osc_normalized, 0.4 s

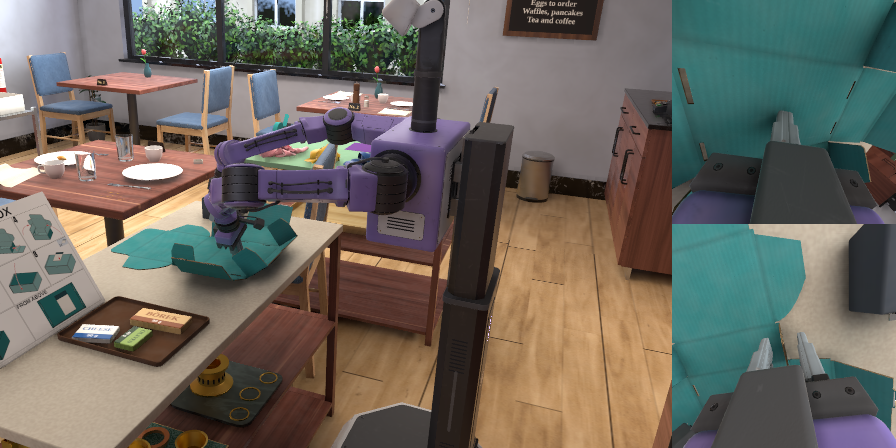R 689 -83 73, 24 1 -97, 5 -100 0, 38. L 546 42 16, 3 -41 -91, 4 -91 42, 0. Base. Camera -261 1392 722, 33 -87 -36, -93 -37 3

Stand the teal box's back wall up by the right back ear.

[0.001, 0.000, -0.006, -0.002, 0.004, 0.001, 0.39, 0.000, 0.000, 0.000, 0.000, 0.000, 0.000, 1.00, 0.000, 0.000, 0.000]
